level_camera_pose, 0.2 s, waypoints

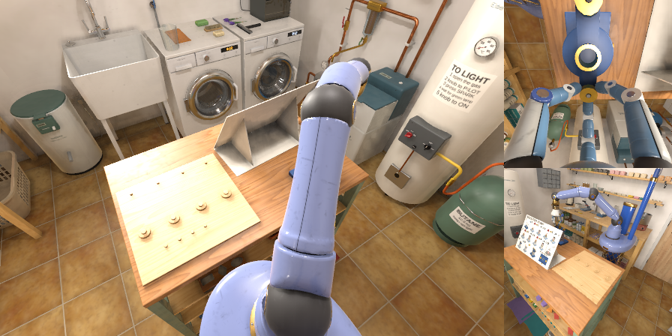R 285 586 649, -1 100 0, -2 0 100, 25, tips 0 -20 146, 19 10 147, -18 10 146. Base. Head -29 49. Camera 755, 0 75 66, 100 0 0
R571646412499600500498500600025t500500500i500500500m500500500 B500500500 E500500

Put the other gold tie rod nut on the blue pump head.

R571646412499600500498500600027m499500500 E501500
